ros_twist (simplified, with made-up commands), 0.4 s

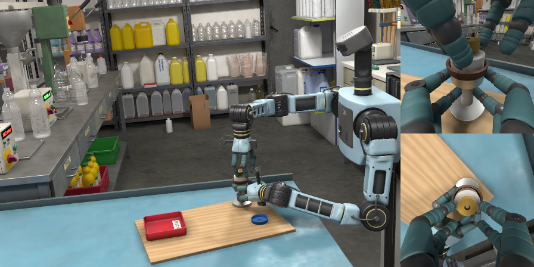R 505 66 145, 0 0 -100, -45 -89 0, 36, tips 18 -26 131, 19 26 131, -19 26 131, -19 -25 131. L 517 64 75, 54 -82 -18, -84 -54 -1, 45, tips 19 31 130, 19 -31 131, -19 -16 130, -19 16 130. Base. Camera 582 1732 771, 4 -96 -27, -100 -2 -8

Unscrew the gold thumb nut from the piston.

right_twist: {linear: {x: 0.034, y: 0.018, z: 0.000}, angular: {x: 0.00, y: 0.01, z: -2.08}}
right_gripper: {position: 0.036}
right_thumb: {thumb_x: 0.000, thumb_y: 0.000, thumb_z: 0.000}
right_index: {index_x: 0.000, index_y: 0.000, index_z: 0.000}
right_middle: {middle_x: 0.000, middle_y: 0.000, middle_z: 0.000}
right_ring: {ring_x: 0.000, ring_y: 0.000, ring_z: 0.000}
left_twist: {linear: {x: 0.000, y: 0.000, z: 0.000}, angular: {x: 0.00, y: 0.00, z: 0.00}}
left_gripper: {position: 0.031}
left_thumb: {thumb_x: 0.000, thumb_y: 0.000, thumb_z: 0.000}
left_index: {index_x: 0.000, index_y: 0.000, index_z: 0.000}
left_middle: {middle_x: 0.000, middle_y: 0.000, middle_z: 0.000}
left_ring: {ring_x: 0.000, ring_y: 0.000, ring_z: 0.000}
cmd_vel: {linear: {x: 0.000, y: 0.000}, angular: {z: 0.000}}
